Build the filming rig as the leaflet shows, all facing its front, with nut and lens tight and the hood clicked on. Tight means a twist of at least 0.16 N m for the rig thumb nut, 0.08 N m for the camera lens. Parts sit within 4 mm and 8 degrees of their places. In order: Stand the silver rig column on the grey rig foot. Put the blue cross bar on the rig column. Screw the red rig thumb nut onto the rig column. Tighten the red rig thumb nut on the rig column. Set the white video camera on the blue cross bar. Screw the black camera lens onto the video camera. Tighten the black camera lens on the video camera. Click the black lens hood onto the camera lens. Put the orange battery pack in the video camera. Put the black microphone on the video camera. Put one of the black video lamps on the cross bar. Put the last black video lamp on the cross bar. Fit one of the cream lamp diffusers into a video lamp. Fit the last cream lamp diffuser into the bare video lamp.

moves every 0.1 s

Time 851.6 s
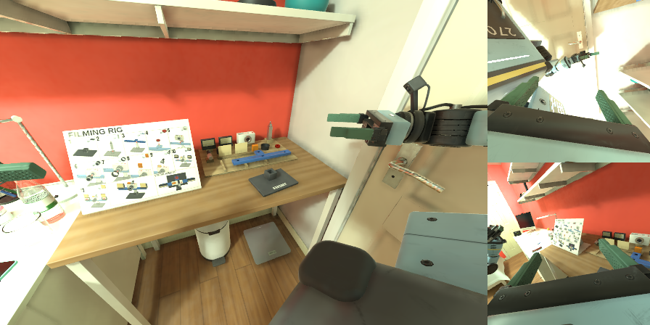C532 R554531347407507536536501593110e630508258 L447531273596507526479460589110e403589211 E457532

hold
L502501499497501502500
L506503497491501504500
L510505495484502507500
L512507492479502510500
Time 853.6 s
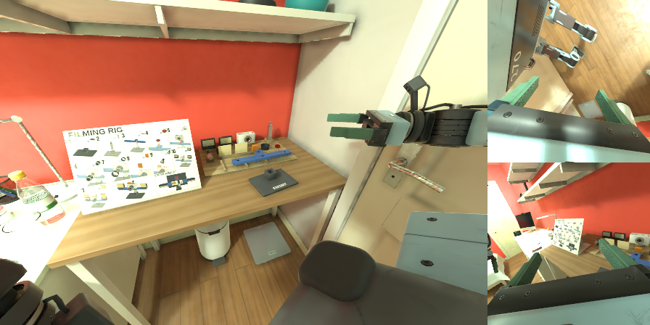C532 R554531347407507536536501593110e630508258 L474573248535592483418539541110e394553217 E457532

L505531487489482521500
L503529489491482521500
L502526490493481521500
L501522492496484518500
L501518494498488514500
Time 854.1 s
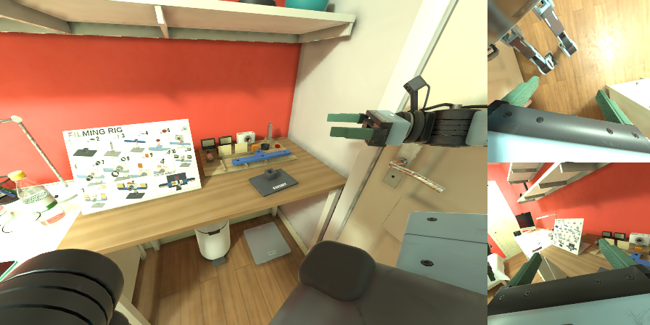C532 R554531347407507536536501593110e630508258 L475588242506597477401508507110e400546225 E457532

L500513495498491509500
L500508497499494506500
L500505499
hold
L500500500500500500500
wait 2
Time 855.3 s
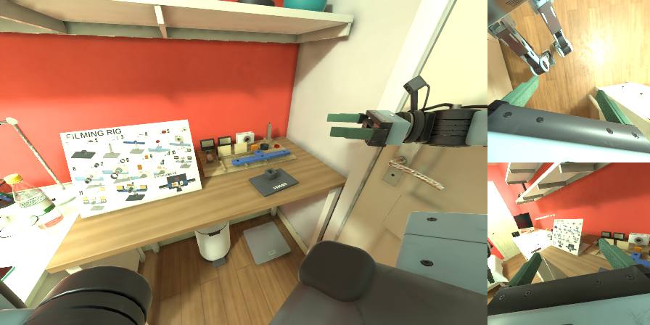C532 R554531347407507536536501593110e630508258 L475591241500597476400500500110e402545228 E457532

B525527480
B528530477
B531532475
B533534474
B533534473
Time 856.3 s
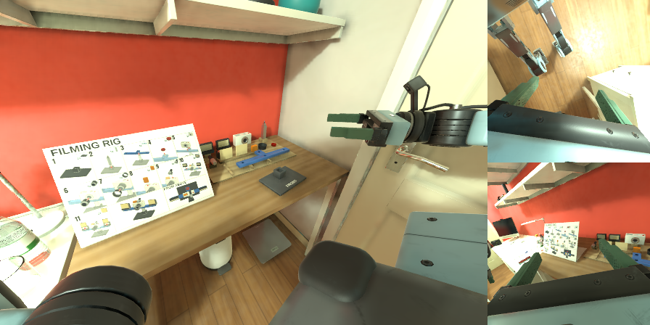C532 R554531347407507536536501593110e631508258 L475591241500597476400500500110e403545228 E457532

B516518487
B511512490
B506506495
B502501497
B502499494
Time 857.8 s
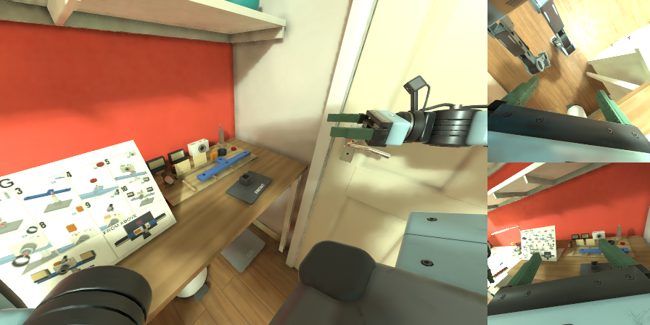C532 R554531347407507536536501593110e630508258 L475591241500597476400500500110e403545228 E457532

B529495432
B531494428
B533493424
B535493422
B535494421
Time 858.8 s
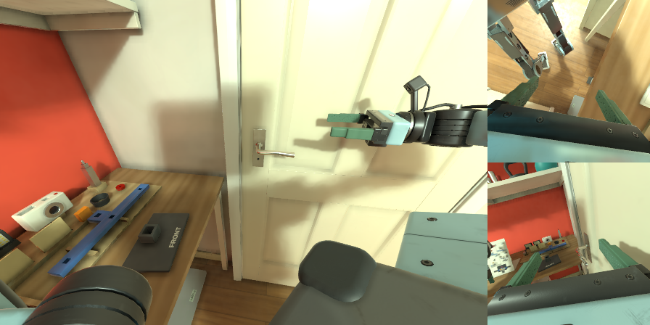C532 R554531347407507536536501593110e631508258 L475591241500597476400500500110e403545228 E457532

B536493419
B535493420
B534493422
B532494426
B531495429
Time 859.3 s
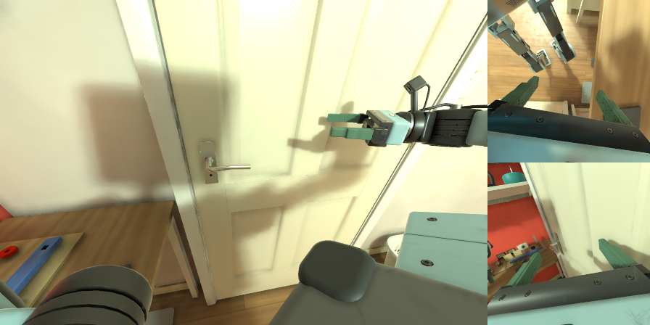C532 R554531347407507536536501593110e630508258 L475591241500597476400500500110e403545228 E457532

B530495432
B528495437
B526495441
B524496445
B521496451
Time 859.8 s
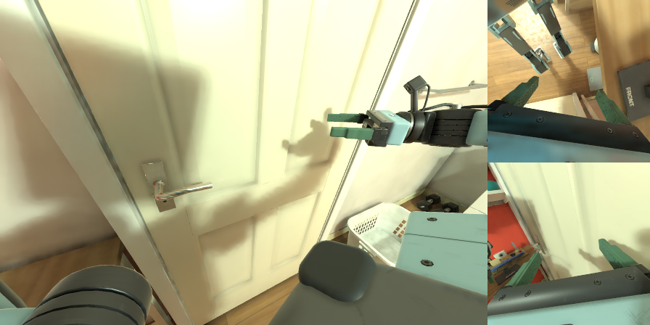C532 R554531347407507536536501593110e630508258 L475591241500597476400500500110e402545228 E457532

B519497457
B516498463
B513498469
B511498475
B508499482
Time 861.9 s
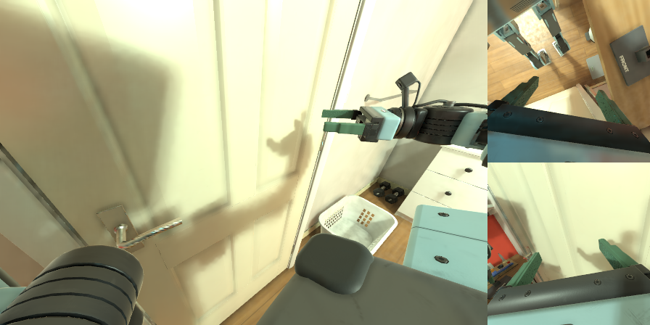C532 R550530351407505536536501593110e634523262 L471590245499597477400499500110e400546230 E457532

R501478499e507488502 L500478500e502477494
R500480499e507488503 L500480500e503478493
R500479500e507487504 L500480500e503476492
R500479500e508487504 L500480500e503476492
R499482500e508488505 L500481500e504478491
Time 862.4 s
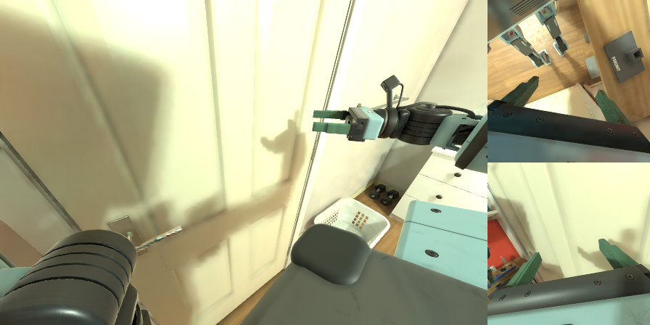C532 R546531355407505536536501593110e634530268 L467592250499597477400499500110e397547231 E457532

R499486501500500499500e508489507 L500484500e504481490
R499492502e508491508 L500491500e504485489
R498499502499500499500e505497506 L500498500499500499500e502495493
hold
hold
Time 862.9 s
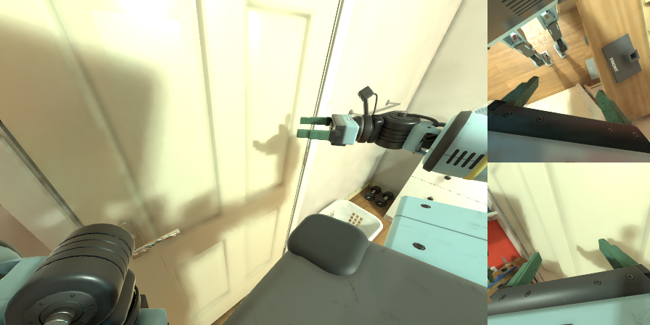C532 R540538361407507536536501593110e632536277 L462597255500597475400500500110e394551231 E457532

R501497499
hold
E501500
L500500500 E512501
E533503
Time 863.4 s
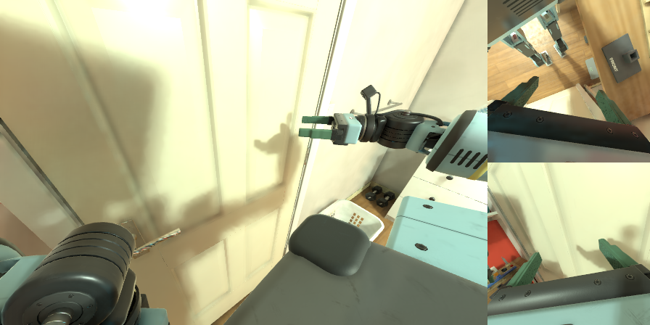C532 R542537361407506537537501593110e633536275 L462597255500597476400500501110e394550233 E458532

E563505
E593507
E619509
E641510
E655512
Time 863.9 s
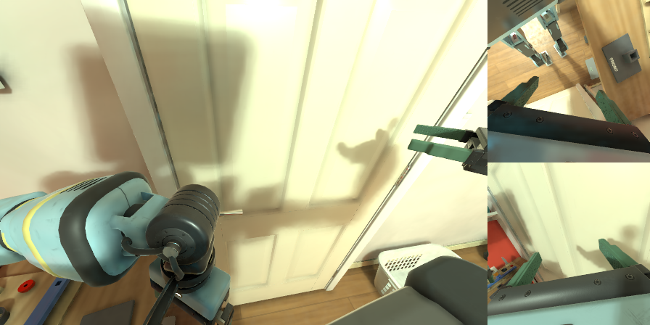C534 R602536323437506577577501563110e640535204 L481596270488597479413500549110e411549284 E487534

E661512
E658512
E648511
E631510
E607508
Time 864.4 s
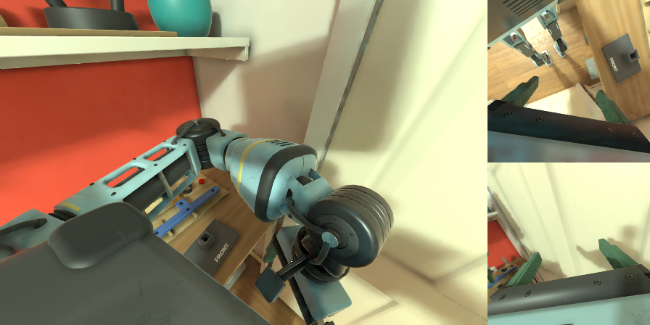C538 R641534216515506599599501484110e577533108 L520594270476597495479500598110e484548332 E535538

E577506
E545503
hold
hold
hold
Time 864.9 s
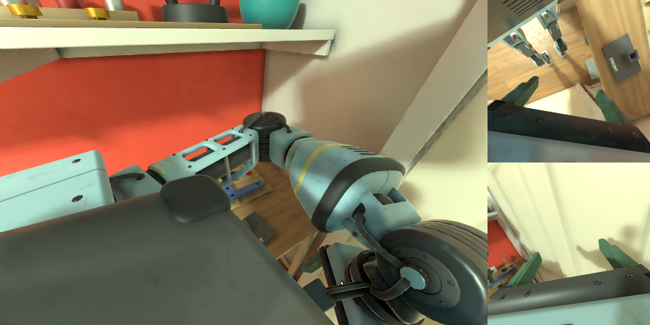C539 R633534178541506591591501458110e542533092 L531594264476597502506500600110e512547333 E551539

hold
hold
hold
R496507510501495501500 L497505511501503499460e492490507
R491515520502489501500 L494511524502507498460e482488515
R486522531503483502500 L491516537503510497460e473498522
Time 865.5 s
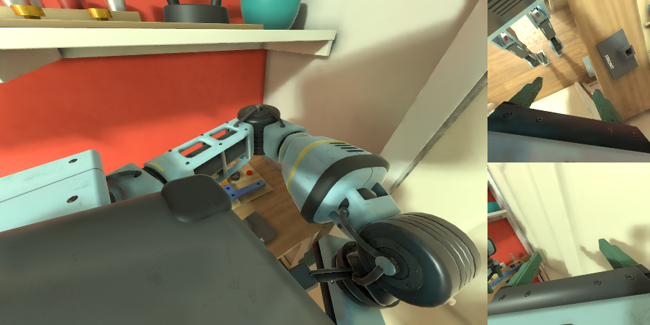C539 R630538184531505595595503469110e546535092 L530597271478597505513498599088e509545336 E551539

R481527538503478502500 L489519546503512496462
R476530542502477502500 L488519553504513497500
R472529543502478503500 L487517556504512497500
R469530543501479503500 L486516556503511498500
R468529543500480503500 L486515557503511499500
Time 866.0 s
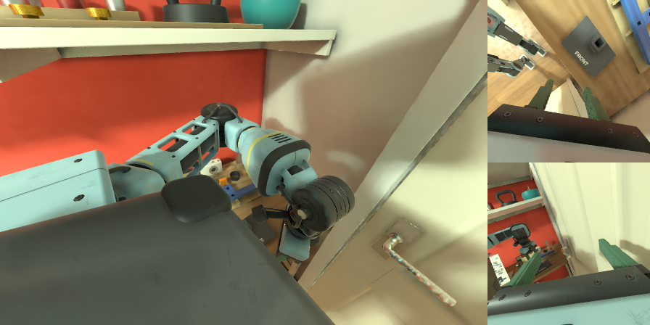C539 R616555207490502599599508510110e567543097 L523607300486598515535491593058e484549350 E551539

R468527542499482503500 L487513558503510500500e447500515
R466526541499484503500 L487512558503510500500e448498510
R464525540499486502500 L487510558503509500500e449499506
R464524539498488502500 L487509557502509501500e453500503
R462523538497488502500 L487508558502509501500e458500500
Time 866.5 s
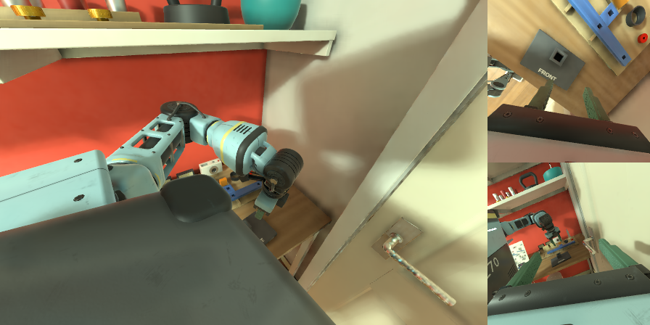C539 R597569230462503593592513537110e587548109 L515613332488597521551488585058e456549355 E551539

R461522538496489502500 L488507559502508501500
R460519537496490502500 L488505558502508501500
R459518537496491502500 L488505558501508502500
R458517536495492502500 L488503558501508502500
R457516535494493502500e527511542 L488502559502509502500
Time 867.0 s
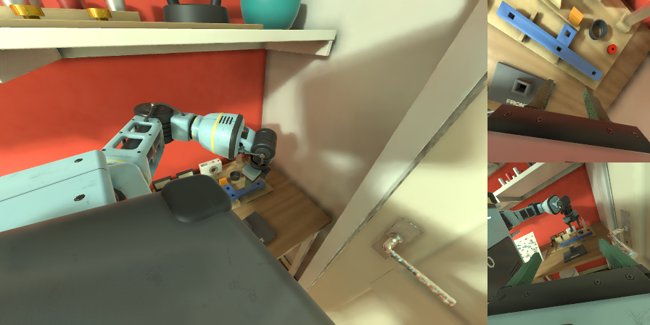C539 R574579251446508584583521552110e604556128 L508616365489596525564488576058e439549354 E551539

R456514533494494501500e525507546 L488501558501509502500
R455512533493495501500 L489501559501508502500
R456511531492497501500 L490500559501508503500
R458510527491498501500 L489500558501509504500
R465507521492498500500 L489499558500510504500
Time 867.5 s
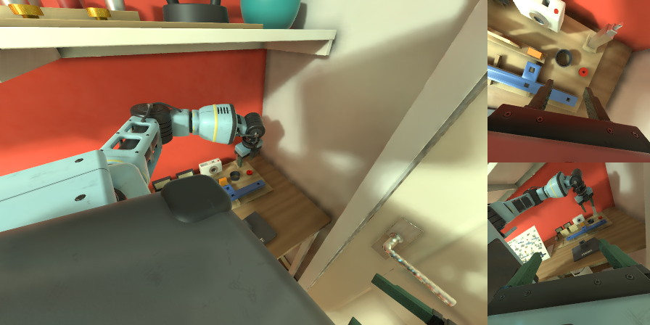C539 R549585268440518578578530554110e616558156 L501616398487595528576491564058e437550353 E551539

R473504515494499500500 L490500558500510504500
R483502510496500500500 L490501556500510505500
R491501505 L491502551500509505500
R496500502 L494504542500507504500
L496506530500505503500
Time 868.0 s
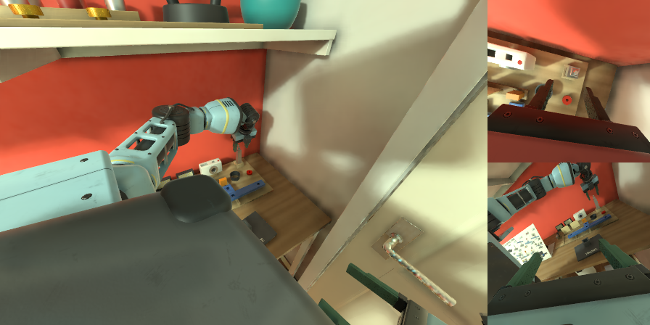C539 R542586272439522576578533553110e618556169 L495617425483594529586499551058e449552355 E551539

L498507518
L500506508
L501504503
hold
hold
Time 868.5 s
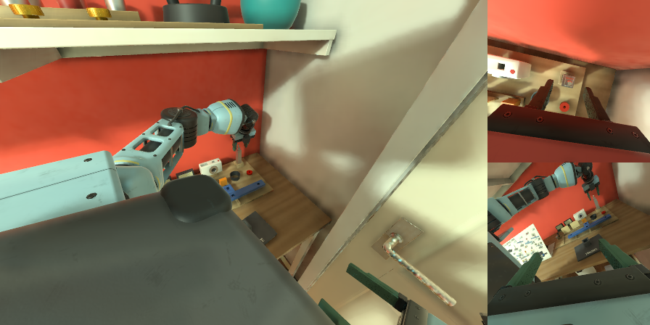C539 R543586272439522576578533553110e618556169 L495619429483594530586500550058e454553355 E551539

hold
L497511503
L494521507
L494526508501500501500
L495524508
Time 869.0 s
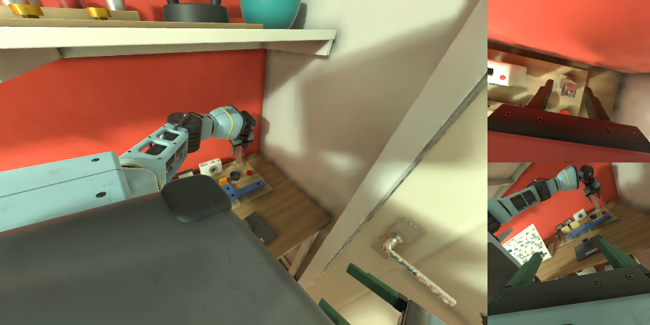C539 R543586272439522576578533553110e618556169 L492628432482594530586500550058e457557355 E551539

L496518506
L498511504500500499460
L499505501500500499460
L500502500500500500460
L500500500500500500460
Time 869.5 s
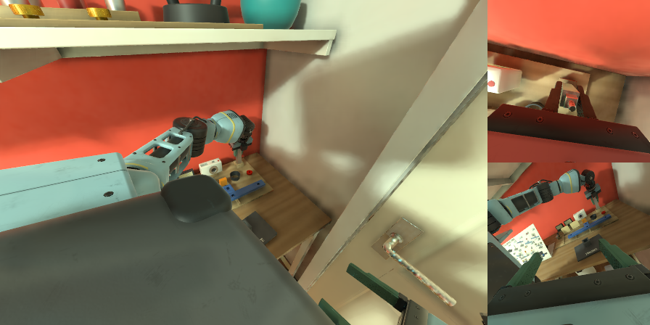C539 R543586272439522576578532553110e618556169 L492633433483594530586499550024e460560354 E551539

hold
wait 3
L500498500
L500489500
L500479500
L500474498
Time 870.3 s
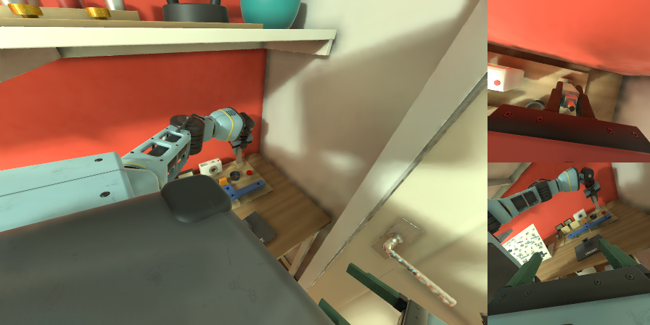C539 R543586272439522576578533553110e618556169 L492628433483594530586499550023e458558354 E551539

L500474493
L501478479499499501500e477483501
L501483464498497501500e470484499
L502490452498497500500e466489497
L502494445498497500500
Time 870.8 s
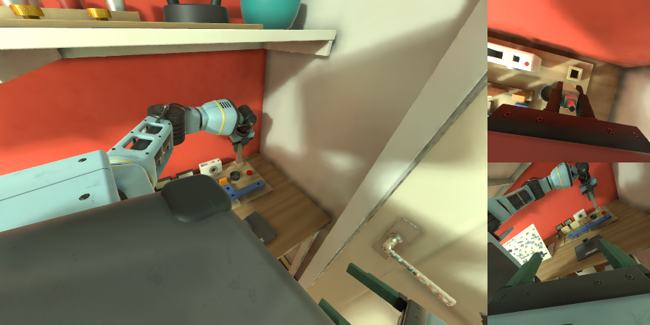C539 R543586272439522576578532553110e618556169 L493618419482594529585500553023e444550354 E551539

L502498440498497500500
L504498439498497500500
L504499438
L504500437499498501500
L504500437499497501500
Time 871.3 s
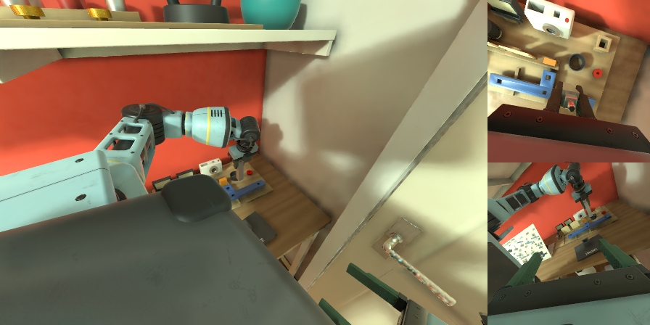C539 R543586272439522576578533553110e618556169 L495617385481595526583501556023e432550352 E551539

L504500438
L504500438500498500500e502498501
L505500438500497500500
L505500439500497500500
L505500442501498500500
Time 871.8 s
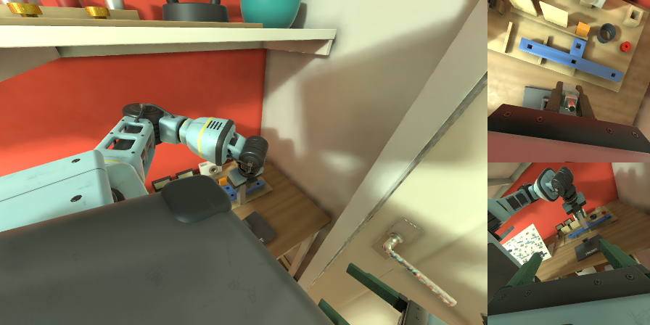C539 R542586272439522576578532553110e618556169 L497616351480594526580501560023e434549352 E551539

L504503450501498500500
L504505462
L502506476500499500500
L501506488
L501505495
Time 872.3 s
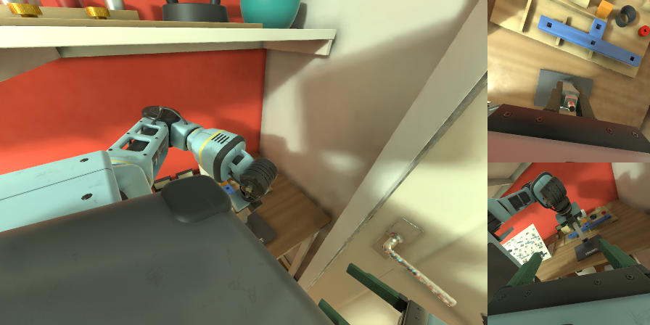C539 R542586272439522576578533553110e618556169 L498619333479594527579500562023e443552354 E551539

hold
hold
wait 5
L501501500
L501502500500499500500
L501502500
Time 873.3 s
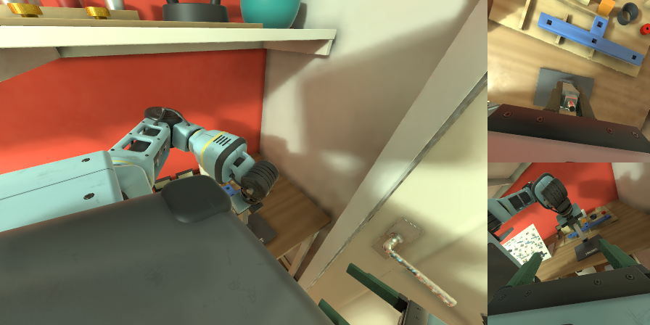C539 R542586272439522576578533553110e618556169 L499620333479594527578500562023e444553354 E551539

L501502500500499501500
L501503500
L501505500
L500505500
L500505500
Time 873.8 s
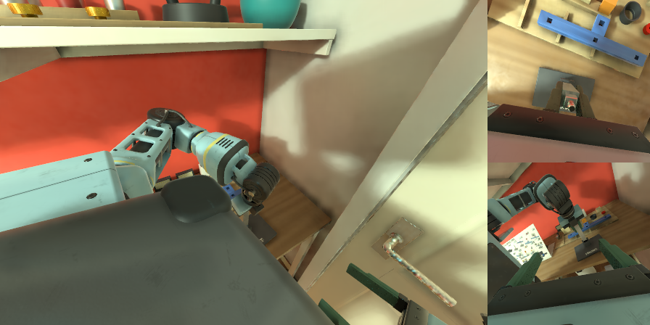C539 R542586272439522576578533553110e618556169 L499622333478594527578501563023e445554354 E551539

L500505500
L500505500
L500504500
L500504500
L500505500
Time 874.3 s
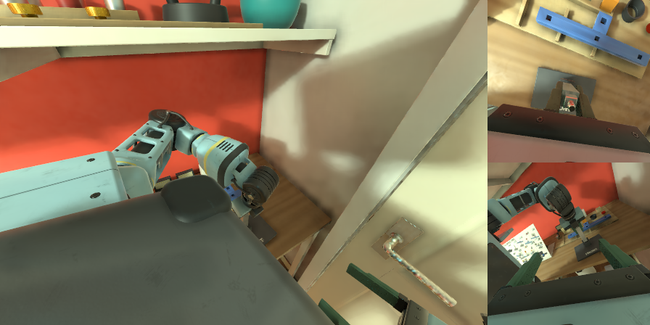C539 R542586272439522576578533553110e618556169 L499625333478594527578501563023e445555354 E551539

L500505500
L500506500
L500505500
L500505500
L500505500
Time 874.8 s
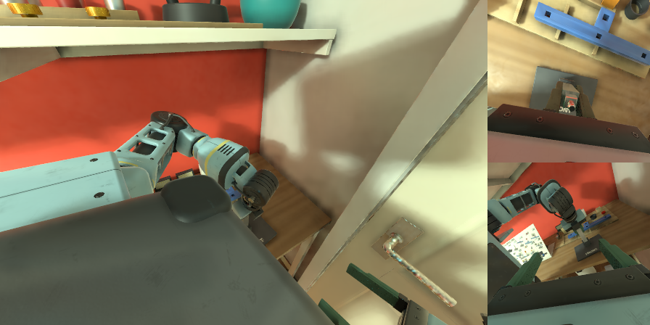C539 R542586272439522576578533553110e618556169 L499628333478594526578501563023e446556354 E551539

L500505500
L500505500
L500505500
L500504500
L500504500
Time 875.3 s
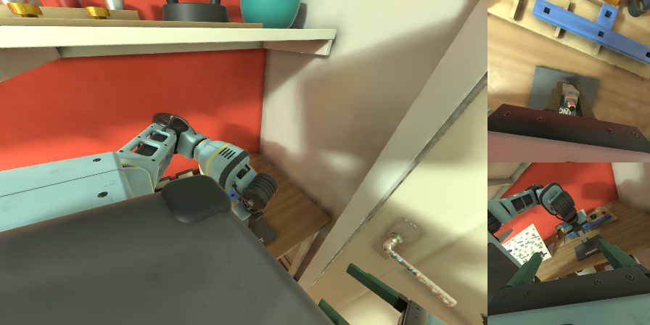C539 R542586272439522576578533553110e618556169 L499631333478594527578501563023e446557354 E551539

L500505500
L500505500e502499500
L500504500
hold
hold
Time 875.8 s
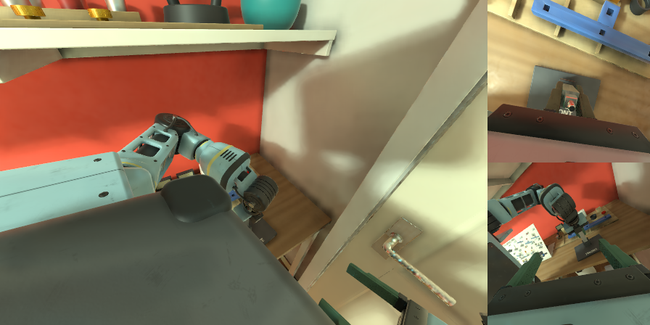C539 R543586272439522576578533553110e618556169 L499633333478594527578500563023e447558354 E551539

hold
L500500500
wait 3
L500500500500500500514
hold
hold
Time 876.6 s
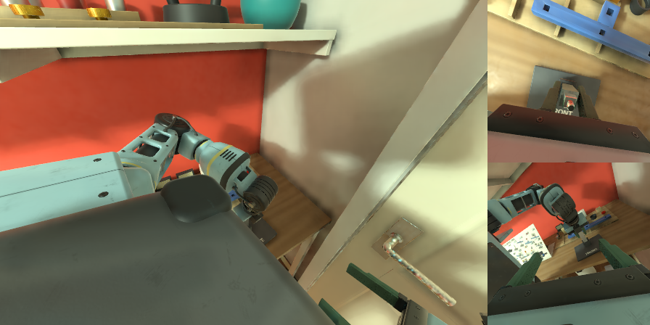C539 R543586272439522576578533553110e618556169 L499632333478594527578501563037e447558354 E551539

hold
hold
L501494498
L503484496
L505478494
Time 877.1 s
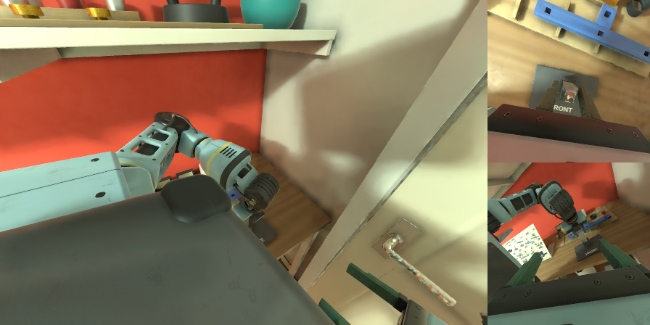C539 R543586272439522576578533553110e618556169 L500628332478594527578500563037e447557354 E551539

L505476493
L504477495
L502480498
L495489507500502500500
L487498519500503499525
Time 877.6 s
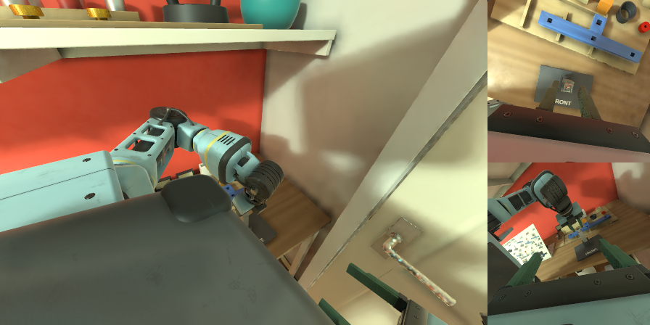C539 R543586272439522576578533553110e618556169 L500618332479594527579500561037e447553355 E551539

L481507532500504499500
L478514543500504499500
L478519549499504499500
L479521552499504499500
L483523552499504499500
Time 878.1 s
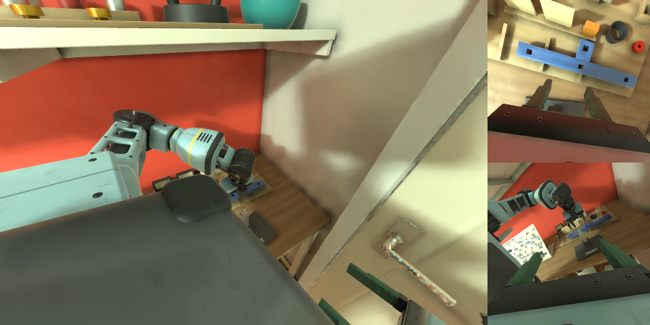C539 R543586272439522576578533553110e618556169 L488627358482595527583500555062e426553350 E551539

L487524551499504500500e490499496
L491524543499503500500
L495522531500503499500
L497518518500502500500
L498512509
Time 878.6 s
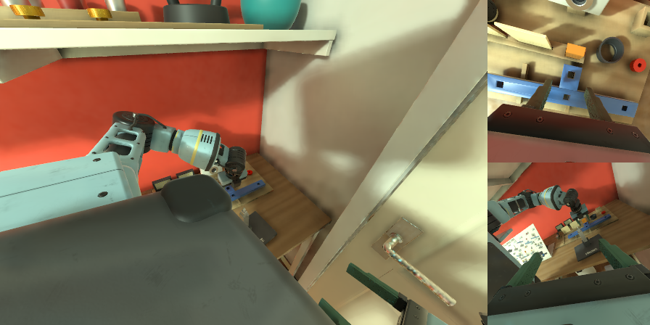C539 R543586272439522576578533553110e618556169 L484639375484595526586501551062e424554349 E551539

L500507503
hold
hold
L500502500
L499511502500500499500
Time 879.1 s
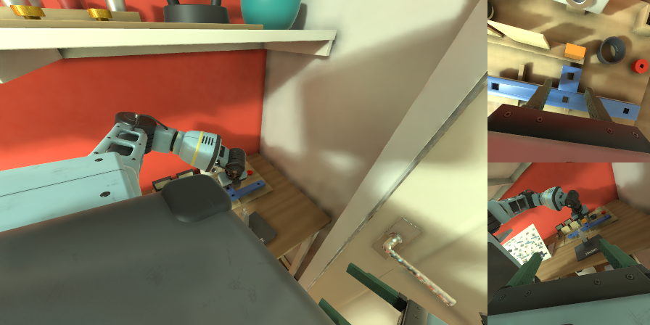C539 R543586272439522576578533553110e618556169 L484641376484595527586500551062e425555349 E551539

L498519504500499499500
L498518504
L499512503
L500505501
hold
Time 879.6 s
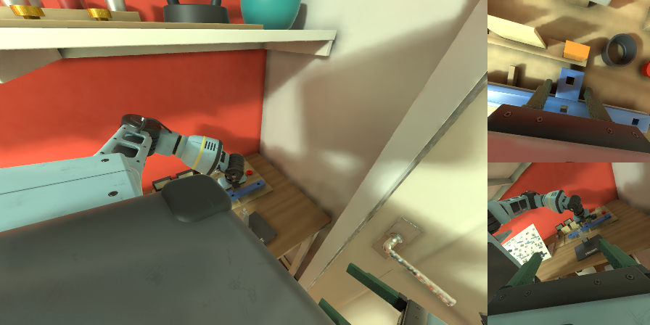C539 R543586272439522576578533553110e618556169 L484648377484595527586500552062e427557350 E551539

hold
L499500500500500500460
L500500500500500500460
L500500500500500500460
L500500500500500500460
L500500500500500500490
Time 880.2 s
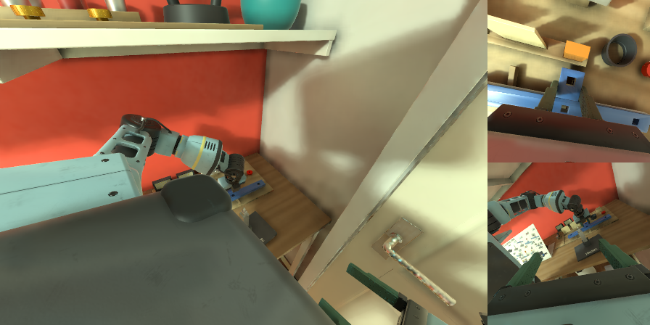C539 R543586272439522576578533553110e618556169 L484648377484595527586500552039e427557350 E551539

L500500500501500500490
L500500500501500500490
hold
L500495500
L500485500
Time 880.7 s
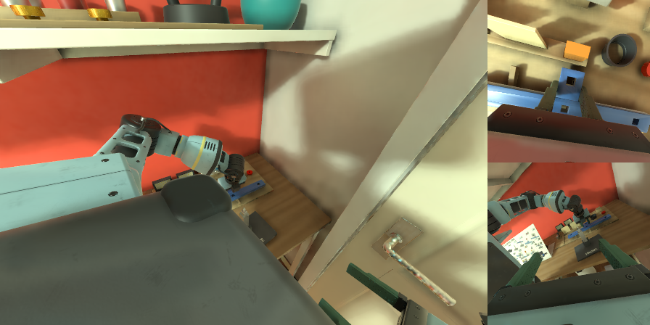C539 R543586272439522576578533553110e618556169 L483647377484595527586500552039e426556349 E551539

L503473495498499499500
L506463486494498498500
L510459477493497498500
L514459468493497498500
L517461461494497499500
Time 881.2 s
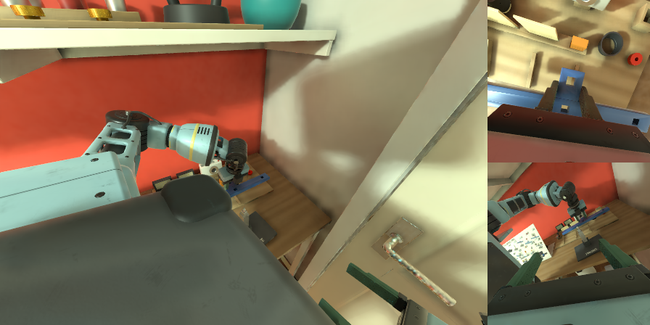C539 R543586272439522576578533553110e618556169 L488629368486597518583502555039e422552348 E551539

L518463457496497499500e509490504
L518467454498497500500e514491506
L518470452500497501500e521494508
L518476453502497502500e530495510
L518481454505497502500e538494511
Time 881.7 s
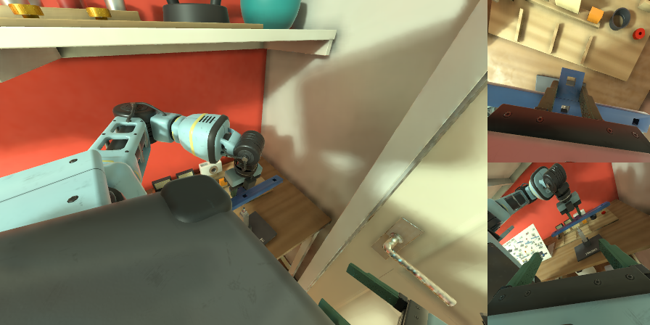C539 R543586272439522576578533553110e618556169 L497611343484598516580503560039e431548352 E551539

L516488459507498502500
L512498468507498503500
L508505479505499502500
L504507490503500501500
L501505497
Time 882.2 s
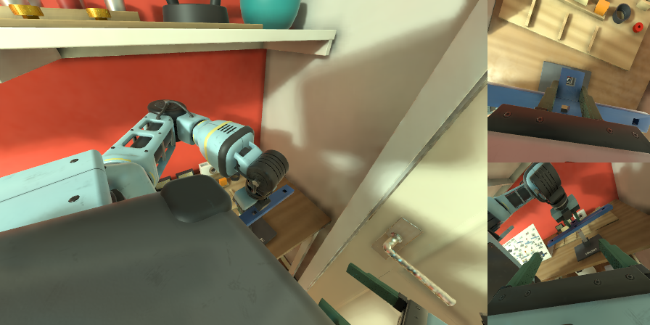C539 R543586272439522576578533553110e618556169 L503611328480594526578499562039e449548355 E551539

hold
L500500500
hold
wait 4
L500500499
L501501498499499500500
